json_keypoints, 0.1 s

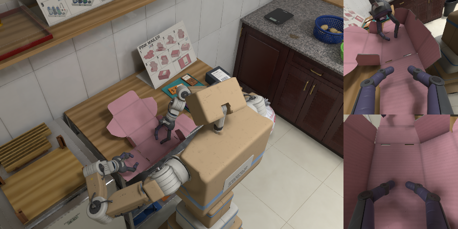R 406 -13 17, -1 60 -80, 100 -2 -2, 22, tips 0 -21 145, 0 18 145. L 374 193 56, 8 -81 -59, -95 12 -29, 30, tips 0 24 146, 0 -23 147. Base. Camera -455 704 1484, 48 -46 -75, -69 -73 0
{"right": {"points": [406.8, -85.8, 112.6, 384.7, -13.0, 17.4, 427.0, -13.7, 16.4], "thumb": [0.0, -20.8, 144.8], "index": [0.0, 18.1, 144.5]}, "left": {"points": [364.8, 289.4, 126.5, 350.5, 195.5, 49.0, 398.0, 189.6, 63.6], "thumb": [0.0, 23.7, 145.9], "index": [0.0, -22.9, 146.8]}, "base": [0.0, 0.0, 0.000]}

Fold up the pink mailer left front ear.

{"right": {"points": [405.1, -84.9, 104.8, 379.4, -12.5, 9.4, 427.8, -13.3, 8.1], "thumb": [0.0, -22.7, 145.8], "index": [0.0, 22.2, 146.7]}, "left": {"points": [323.4, 290.5, 111.6, 309.5, 198.8, 31.4, 354.2, 188.1, 51.6], "thumb": [0.0, 23.8, 146.0], "index": [0.0, -23.5, 146.1]}, "base": [0.2, 0.1, 0.001]}
